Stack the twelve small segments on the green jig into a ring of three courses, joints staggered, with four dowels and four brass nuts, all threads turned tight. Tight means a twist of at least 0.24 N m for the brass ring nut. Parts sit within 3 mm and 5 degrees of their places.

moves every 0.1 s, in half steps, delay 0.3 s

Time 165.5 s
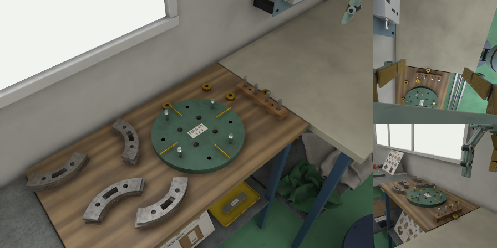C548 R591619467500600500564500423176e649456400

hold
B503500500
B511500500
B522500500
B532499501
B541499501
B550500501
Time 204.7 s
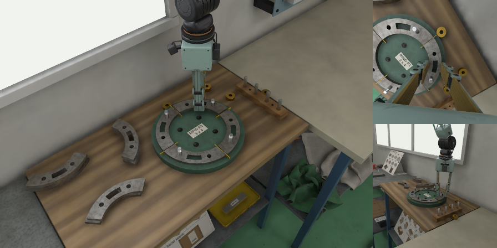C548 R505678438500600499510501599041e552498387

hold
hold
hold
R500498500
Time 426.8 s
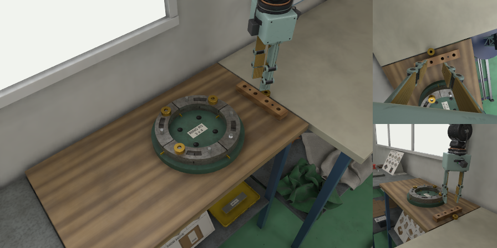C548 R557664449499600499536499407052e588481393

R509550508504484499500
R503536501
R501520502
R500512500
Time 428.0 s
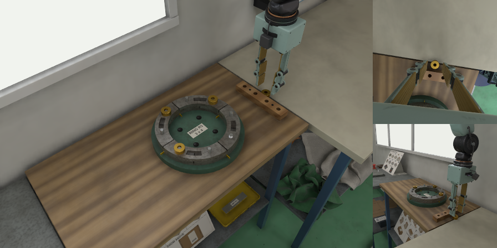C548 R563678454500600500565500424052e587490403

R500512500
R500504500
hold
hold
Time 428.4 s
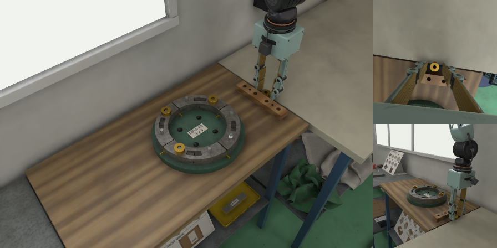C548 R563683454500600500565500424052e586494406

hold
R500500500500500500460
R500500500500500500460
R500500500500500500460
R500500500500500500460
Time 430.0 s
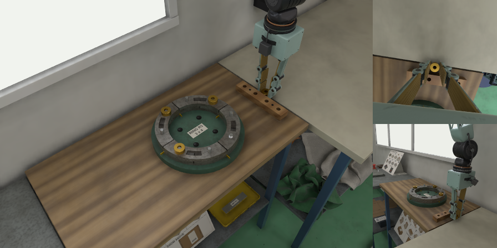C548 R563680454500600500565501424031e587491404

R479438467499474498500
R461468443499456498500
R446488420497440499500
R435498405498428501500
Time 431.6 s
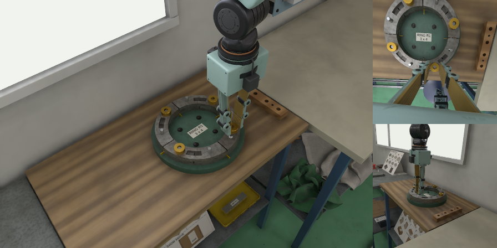C548 R526665398501600501581499559031e563474363

hold
hold
R500506500
R500510500
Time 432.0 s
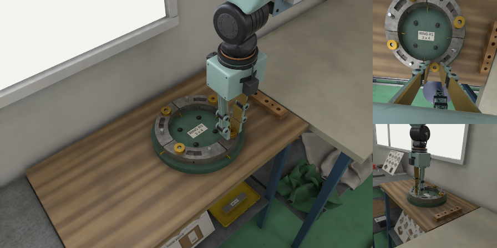C548 R526667398500600500580500560031e562475365

R500512500
R500508500
hold
hold
R500504500500524500500
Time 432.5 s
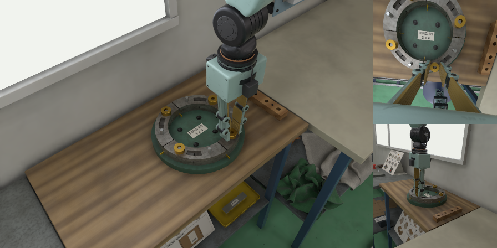C548 R526669398500600500580500559031e561476366

R500504500500548500500
R500504500500566500500
R502504499500576500500
R502504499500580500500
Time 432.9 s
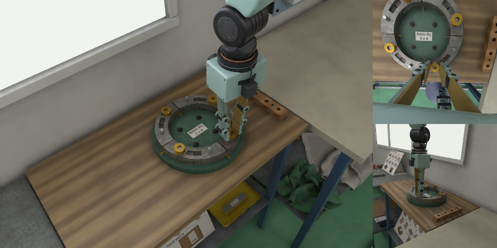C548 R526669398500600500589500545031e561476366

R502504499500582500500
R502504499500582500500
R502504499500582500500
R501504497500582500500
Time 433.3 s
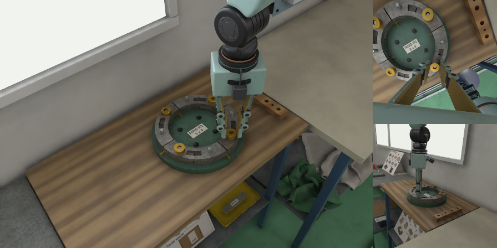C548 R526669398500600500599500487031e561476366

R501504497500582500500
R499504498500582500500
R499502498500582500500
R499502498498582501500
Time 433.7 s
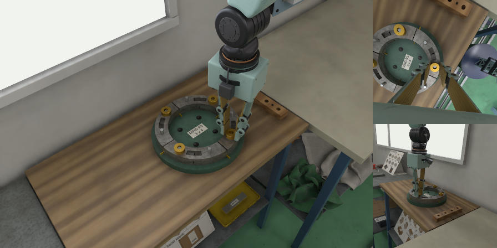C548 R527669398500600500574500432031e561476366

R499502498498580501500
R499502498500580500500
R499502498500582500500
R499502498500582500500
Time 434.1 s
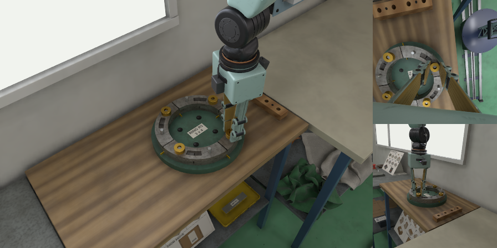C548 R527669398500600500521500402031e561476366

R499502498501582502500
R499502498500582500500
R497502499500580500500
R497502499500580500500
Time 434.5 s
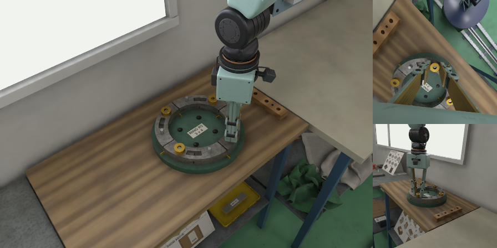C548 R527669397500600500461500408031e561476365

R497502499501580502500
R497502499501582502500
R497502499500582500500
R497502499498580501500
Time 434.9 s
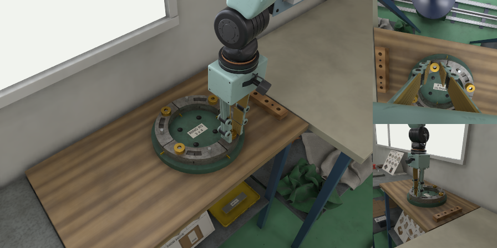C548 R527669397500600500415500447031e561476365

R498502501499580503500
R498502501501580502500
R498502501500580500500
R498502501500580500500
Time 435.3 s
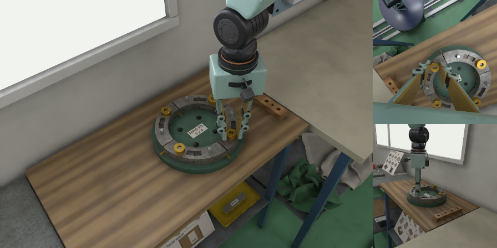C548 R526669397500600500400500506031e561476365

R498502501501580502500
R498500501501580502500
R498500501500580500500
R498500501500580500500
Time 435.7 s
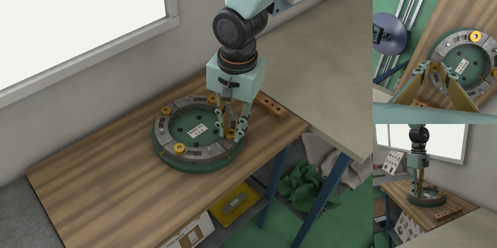C548 R526669397500600500422500562031e560476365

R499500503500580500500
R499500503501580502500
R501500502501580502500
R501500502502580499500
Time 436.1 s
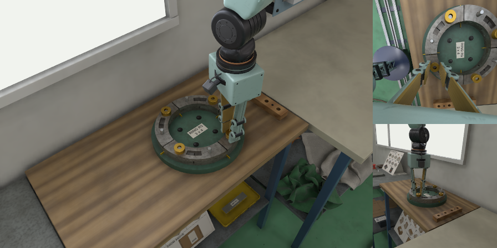C548 R526669397501600500472501596031e560477366

R501500502502576499500
R500500500500566500500
R500500500500548500500
R500500500500524500500
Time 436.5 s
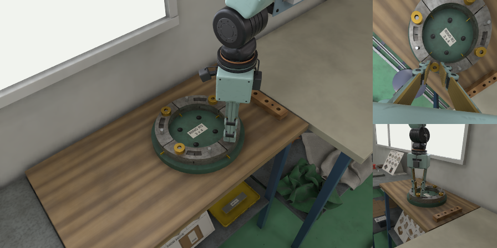C548 R526669398500600500532500595031e561477366

hold
hold
R500500500500500500510
R500500500500500500508
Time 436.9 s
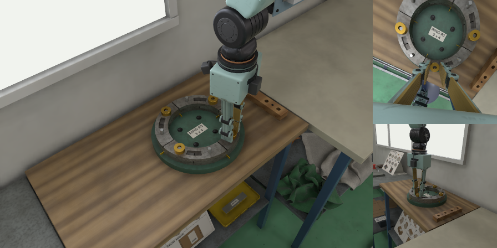C548 R526669398500600500552500585031e561477366

hold
hold
hold
hold
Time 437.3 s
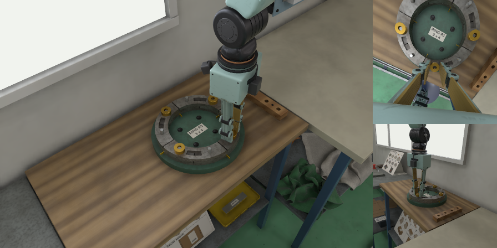C548 R526669398500600500552500585039e561477366

R500500500500492500500
R499500498500470500500
R499500498500448500500
R499500498500432500500
R502500499500422500500
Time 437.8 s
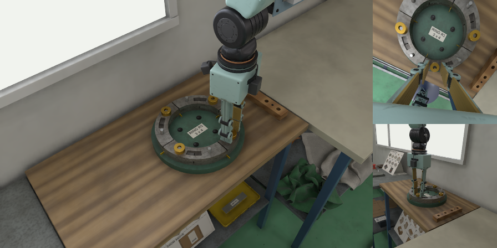C548 R526669398500600500548500588039e561477366

R502500499500420500500
R502500499500420500500
R502500499500420500500
R502500499500420500500
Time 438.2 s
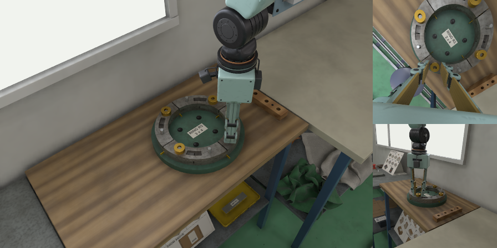C548 R526669398500600500496500600039e561477366

R500500500500420500500
R500500500500420500500
R500500500500422500500
R500500500500422500500
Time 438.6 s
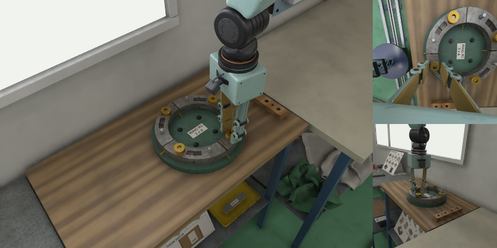C548 R526669397500600500439500580039e561476366

R500500500500420500500
R500500500500420500500
R500500500500420500500
R500500500500420500500
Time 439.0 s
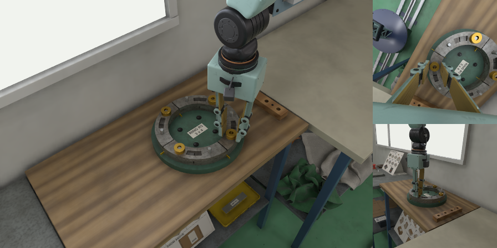C548 R526669397500600500405500531039e561476366

R500500500500420500500
R501500502502420499500
R501500502502420499500
R500500500500420500500
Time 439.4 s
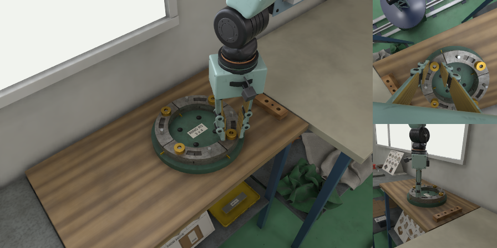C548 R526669397500600499404500470039e561477366

R500500500500420500500
R500500500500420500500
R499500498500420500500
R500500500500420500500
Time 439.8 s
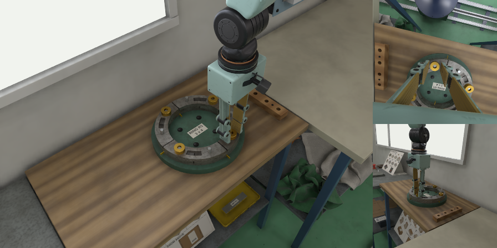C548 R526669398500600500439500421039e561476366

R500500500500422500500
R500500500500422500500
R500500500500420500500
R500500500500420500500
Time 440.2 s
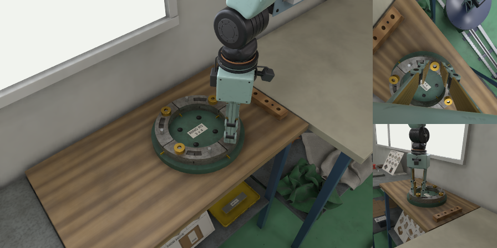C548 R526669398500600500496500400039e561476366

R500500500500422500500
R500500500500430500500
R500500500500444500500
R500500500500468500500
